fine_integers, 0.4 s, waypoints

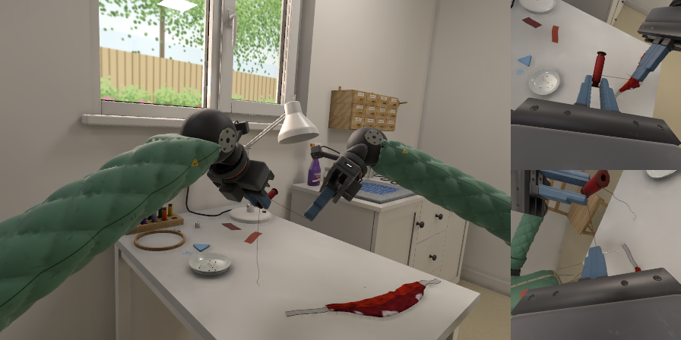R 668 -360 202, 7 76 -65, 60 -55 -58, 0. L 745 -289 218, 20 -74 -64, -97 -26 0, 16. Camera 281 130 380, 75 -65 -16, -65 -76 6
66751,-36009,20218,-22027,-6961,-4146,0,74527,-28903,21829,19521,-14919,9097,1588

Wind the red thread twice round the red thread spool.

74294,-36782,14297,-22010,-6924,-4110,31,71471,-28808,24307,19521,-14914,9083,0
